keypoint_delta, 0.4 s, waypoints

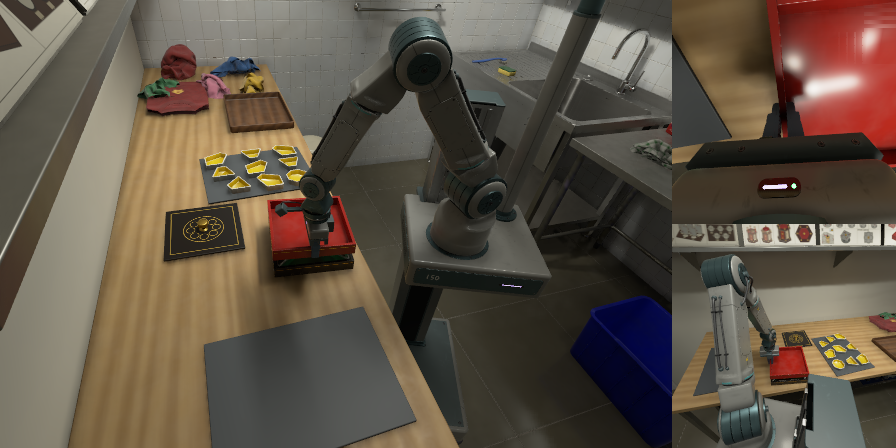R -13 718 734, -1 100 0, -20 0 98, 8. Base. Camera 802, 4 64 76, 100 -6 0

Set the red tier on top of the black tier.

R500515498500501512503500497 B500500500
